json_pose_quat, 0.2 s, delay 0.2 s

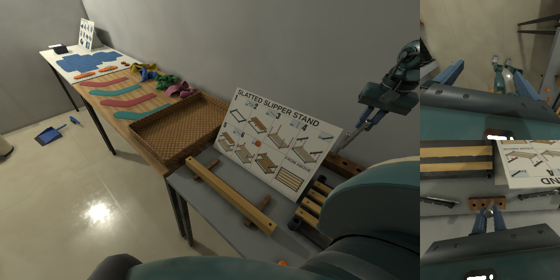R 297 -658 1078, 5 0 -100, 85 52 4, 15. L 399 318 1153, 0 0 -100, 0 -100 0, 110. Base. Camera 105 -36 1416, 67 -32 -67, -43 -90 0
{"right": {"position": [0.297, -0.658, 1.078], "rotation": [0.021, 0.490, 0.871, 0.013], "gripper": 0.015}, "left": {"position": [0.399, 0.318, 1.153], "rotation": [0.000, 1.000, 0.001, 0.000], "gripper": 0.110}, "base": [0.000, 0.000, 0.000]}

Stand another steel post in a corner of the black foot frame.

{"right": {"position": [0.282, -0.654, 1.077], "rotation": [0.024, 0.612, 0.789, 0.046], "gripper": 0.007}}
